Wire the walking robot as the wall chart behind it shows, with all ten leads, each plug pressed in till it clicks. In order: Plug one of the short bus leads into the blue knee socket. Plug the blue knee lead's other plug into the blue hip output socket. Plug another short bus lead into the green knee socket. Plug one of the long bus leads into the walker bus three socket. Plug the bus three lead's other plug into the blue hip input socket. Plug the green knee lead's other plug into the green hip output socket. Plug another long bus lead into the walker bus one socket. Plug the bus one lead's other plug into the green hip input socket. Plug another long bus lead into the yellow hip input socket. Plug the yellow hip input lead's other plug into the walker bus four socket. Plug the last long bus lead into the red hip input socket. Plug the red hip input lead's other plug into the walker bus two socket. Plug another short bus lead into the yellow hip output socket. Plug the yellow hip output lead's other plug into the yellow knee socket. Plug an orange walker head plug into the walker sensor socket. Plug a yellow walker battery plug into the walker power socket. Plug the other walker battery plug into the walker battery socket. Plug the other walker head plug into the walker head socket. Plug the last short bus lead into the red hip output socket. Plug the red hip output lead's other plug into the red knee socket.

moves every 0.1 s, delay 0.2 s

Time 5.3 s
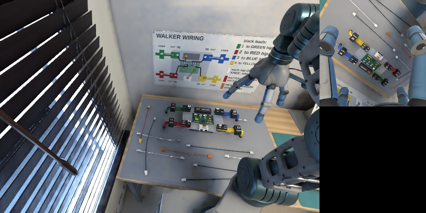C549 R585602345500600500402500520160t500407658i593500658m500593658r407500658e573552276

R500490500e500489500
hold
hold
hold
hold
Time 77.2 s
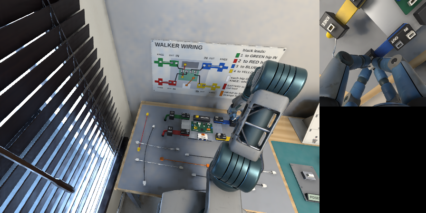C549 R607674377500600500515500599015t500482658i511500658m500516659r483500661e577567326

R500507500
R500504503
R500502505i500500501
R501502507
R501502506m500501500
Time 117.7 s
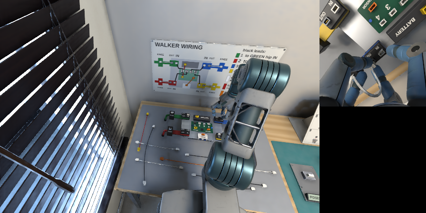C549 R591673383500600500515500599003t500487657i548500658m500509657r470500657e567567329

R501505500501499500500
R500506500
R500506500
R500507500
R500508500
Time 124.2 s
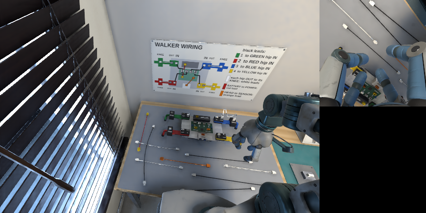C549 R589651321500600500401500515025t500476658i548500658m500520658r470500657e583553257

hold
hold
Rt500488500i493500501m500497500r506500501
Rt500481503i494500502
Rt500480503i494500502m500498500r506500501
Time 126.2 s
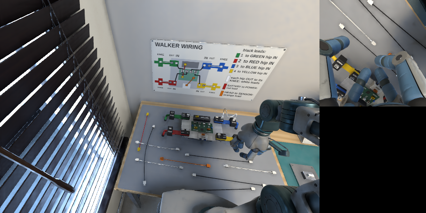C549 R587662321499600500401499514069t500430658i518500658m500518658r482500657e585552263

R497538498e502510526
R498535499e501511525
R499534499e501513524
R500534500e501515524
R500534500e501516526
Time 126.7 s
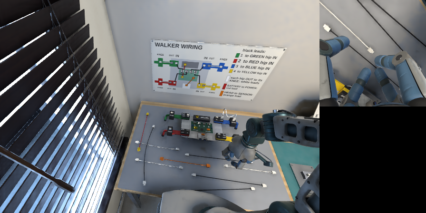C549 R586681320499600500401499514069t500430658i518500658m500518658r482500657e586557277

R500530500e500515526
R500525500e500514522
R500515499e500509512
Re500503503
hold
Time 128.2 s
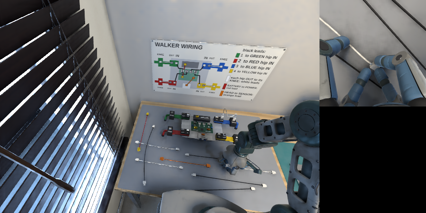C549 R588700321501600500401501516068t500430658i518500658m500517657r482500657e587568294

R500505500m500502501
Rm500504502
Rm500506503
Rm500507504
hold
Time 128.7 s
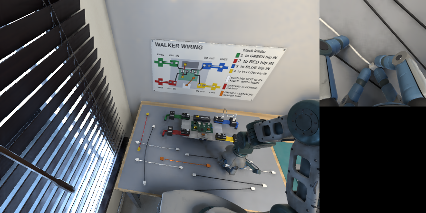C549 R587700322501600500401501516068t500429658i518500657m500516656r482500657e586568295

Ri494500500m500507504r506500500
Rm500508504
Rm500509504r506500500
Rr506500500
hold
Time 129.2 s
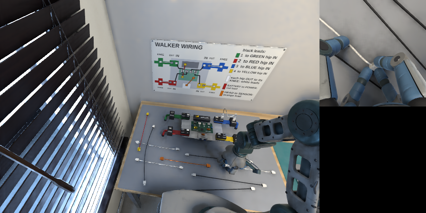C549 R587700322501600500401501516070t500430658i516500658m500519658r486500658e586568295

Rm500506502r506500500
Rm500504501r507500499
Rm500501500r509500497
R500506499499500500500m500497498r511500495
hold
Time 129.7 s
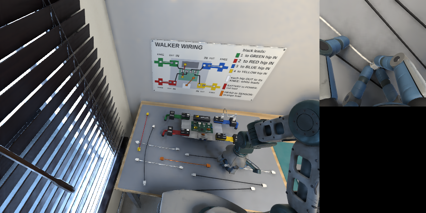C549 R587700322501600501401500516073t500430658i517500659m500522659r488500660e587568294

Rm500496499r501500498
hold
Rr500500498
Rm500496499r504500497
Rm500496498r507500496
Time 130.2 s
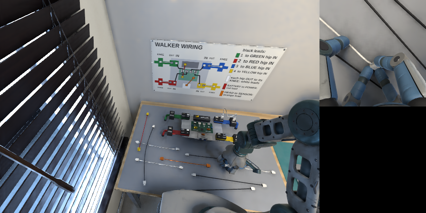C549 R587700322500600500401500516070t500430658i516500659m500519658r487500658e587568295

R501502500m500495498r511500495
R501496500
R499490500500502500500m500500499r504500500
R496485500500504500500m500501500r504500500
R490478501500507500500m500502500r506500499
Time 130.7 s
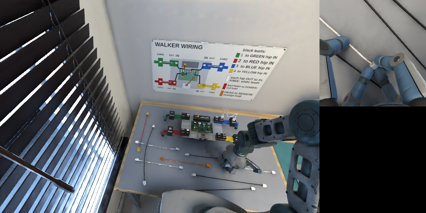C549 R587697321501600499402501517069t500430658i517500660m500518657r488500658e586567293

R484470503500512500500r508500497
R478461504500516500500r510500495
R474453504500520500500m500499500
R471449505500522501500
R469449506500522501500
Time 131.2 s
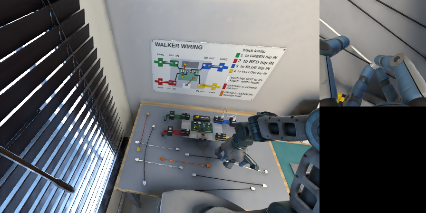C549 R577677323501600500410501544070t500430658i518500660m500519657r490500659e583557280

R465453507499523500500
R459458509499524500500
R454466512499524501500
R449475515499523501500
R445483517499523500500e482504523
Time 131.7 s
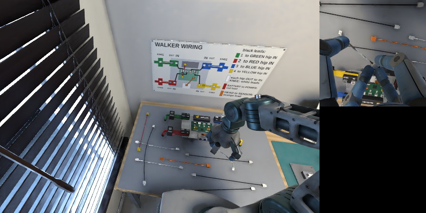C549 R558656327501600500434500575070t500430658i518500660m500518658r490500658e581553270

R442489518500523500500
R442491517500522501500
R441492519500522501500
R442492519500522501500
R442492518501522500500
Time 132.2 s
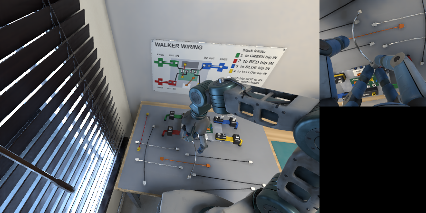C549 R525649338501600499474501597070t500430658i518500660m500518658r490500658e569556285

R443492518501522500500
R442492518501522501500
R444492520501523501500
R448493525500523501500e461517530
R460495537500522500500e465521532
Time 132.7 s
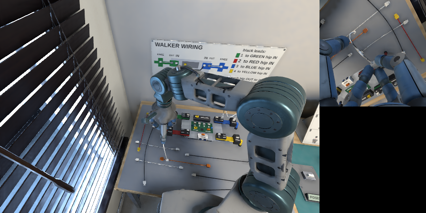C549 R498645347501600500511500599070t500430658i518500660m500518658r490500658e549561301

R479498551501520500500
R497501560501517501500
R510504564501513501500
R518504565501511501500
R520504565501511500500
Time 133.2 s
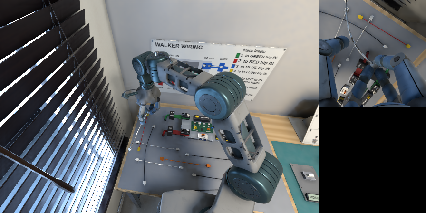C549 R489644377501600499546501589069t500430658i518500660m500518658r490500658e536572321

R521505565501511500500
R520507563501510500500
R517515551501508500500e490529533
R512529531501505500500e497526520
R510536512502499500500
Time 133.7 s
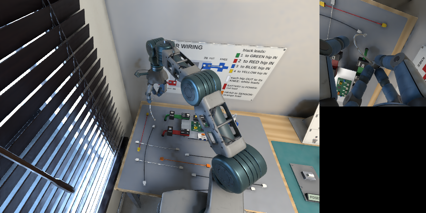C549 R498648405501600498560501580069t500430658i518500660m500518658r490500658e530586342

R511535497502491500500
R512530487501484500500
R513523482500479500500
R515518481500477501500
R516516481500477501500
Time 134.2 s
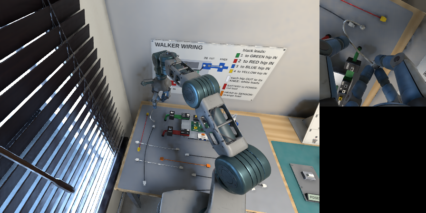C549 R503665404501600499544500590069t500430658i518500660m500518658r490500658e535589341

R519515483500481500500
R521513487500487500500e517498490
R523510491500493500500e517499492
R524508494500497500500e516500494
R518505496e511498497
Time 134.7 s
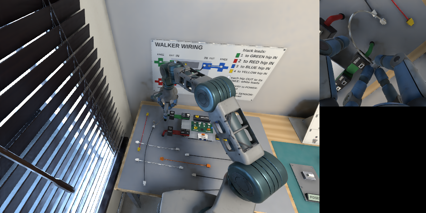C549 R514672396501600500516500599069t500430658i518500660m500518658r490500658e544586335

R509503498499499500500
hold
hold
hold
hold
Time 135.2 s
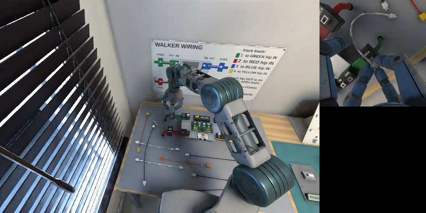C549 R518674395501600500514500599069t500430658i518500660m500518658r490500658e547586334

hold
R502504500500501501500
R504507500
R504508500
R501507500
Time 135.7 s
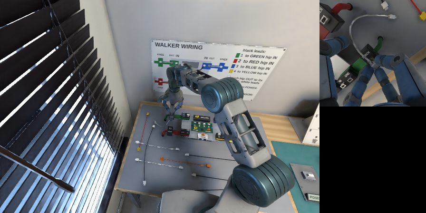C549 R519676395500600499515501599069t500430658i518500660m500518658r490500658e548586334

R500507501
R500507501
R499507500
R499506499r500500499
Rr499500499
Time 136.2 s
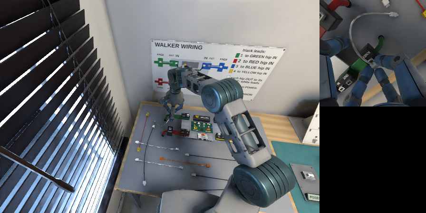C549 R520678396500600500515500599069t500430658i518500660m500518657r491500658e548587335

R499504499500500500500r498500499
R500499499r500500499
R501493500r502500499
R500488499m500499500r505500499
R499486497
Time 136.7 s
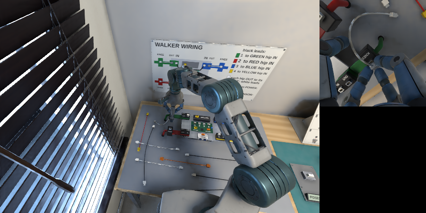C549 R520677396499600500515500599069t500430658i517500659m500518658r488500658e548587334

R498491491
R498495487
R499498490
Rr506500497
Rm500499499r508500496
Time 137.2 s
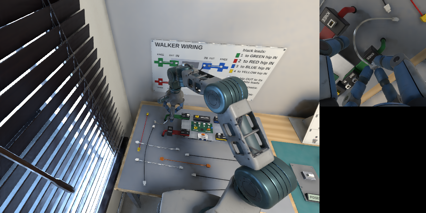C549 R519673392500600500515500599069t500430658i517500659m500518658r488500658e549583331

R500500500r510500495
Rr512500495
Rt500517500m500492499r512500494
Rt500522501m500494500
Rt500515503m500494500
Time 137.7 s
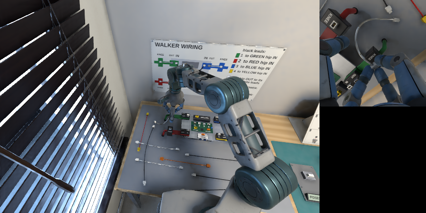C549 R519673391500600500515500599058t500439658i519500660m500516658r491500657e549583331

Rt500512503m500494500r509500495
Rt500513502m500492498r507500495
Rt500516500m500491496r506500496
Rt500517498r505500496
Rt500518497m500495497r504500497
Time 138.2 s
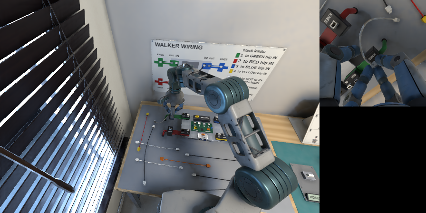C549 R519673391500600500515500599035t500460661i519500660m500514659r491500657e549583331

hold
hold
hold
hold
R499502495
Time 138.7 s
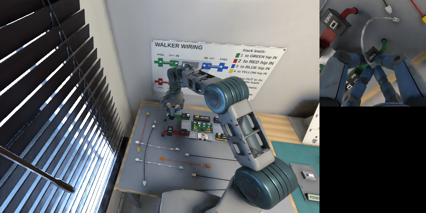C549 R519673391500600500515500599016t500478658i519500660m500514658r491500656e549583331

R499504491
R499506493
R501508498
R501506502
R501502505
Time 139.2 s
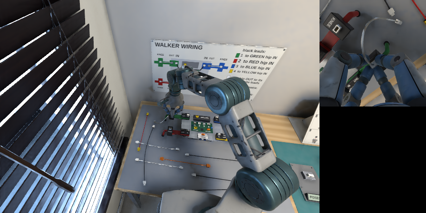C549 R519676389500600500515500599016t500478658i519500660m500514658r491500656e549583330

R500500506
R501501506
R501501505
R501502504t500504499m500501499r500500501
R500502504m500504499
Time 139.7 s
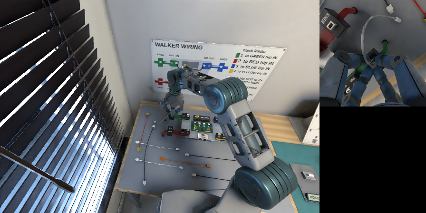C549 R519676392499600500515500599014t500478658i519500660m500512657r491500656e549584332

R500502503m500507501r503500501
hold
Rm500501501r507500498
Rm500498500r509500496
hold
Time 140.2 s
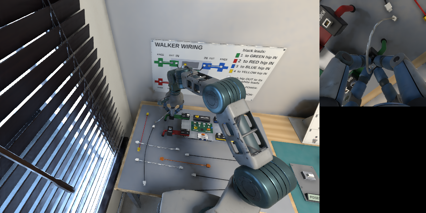C549 R519677393500600500515500599016t500482657i517500660m500517657r489500659e548585333

hold
hold
Rt500505500i495500498m500495500r503500498
hold
Rt500505500m500495500
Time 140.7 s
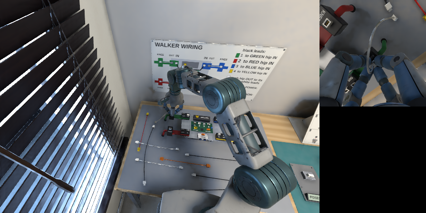C549 R519677393500600500515500599010t500484657i517500660m500513658r489500659e548585332

Rt500499500m500494500
Rm500494500
Rt500506497i487500494m500492495r511500494
Rt500516492i474500486m500481487r524500486
Rt500524486i463500475m500470476r535500475
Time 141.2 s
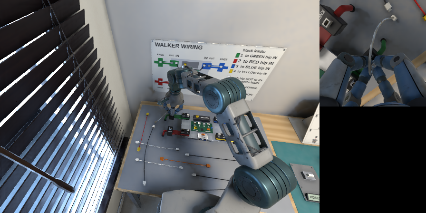C549 R519677393499600500515500599005t500486657i517500659m500509658r489500659e548585332

R501499499t500524485i462500472m500468475r537500472
R500495499t500523486
R500490498
R500487499t500522486r536500473e502498497
R501490501
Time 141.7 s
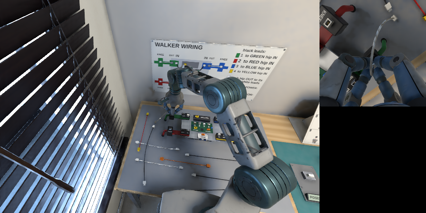C549 R519675392500600500515500599002t500487657i515500659m500509657r490500658e549584332

R500495501
hold
hold
hold
hold
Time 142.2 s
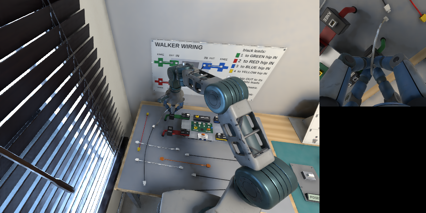C549 R519672393500600500515500599002t500487657i515500659m500509657r490500658e549583331

Rt500521488i506500500m500469476r494500500
hold
Ri506500500
Ri506500500r494500500
Ri507500500r494500500
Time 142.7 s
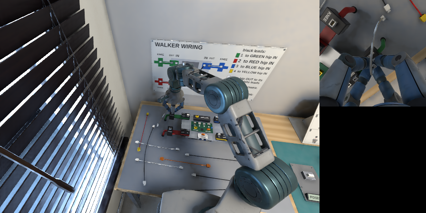C549 R519672393500600500515500599002t500487657i521500659m500509657r485500658e549583331

Ri507500501r494500500
hold
hold
hold
R500503503r492500501
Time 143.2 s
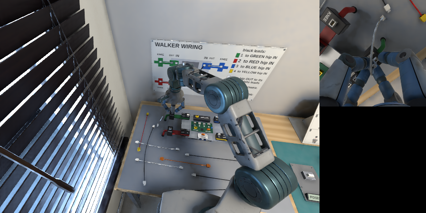C549 R519672393500600500515500599002t500487657i528500660m500509657r478500658e549583331

R500505506
R500504505
R500502502
hold
hold
R500501500
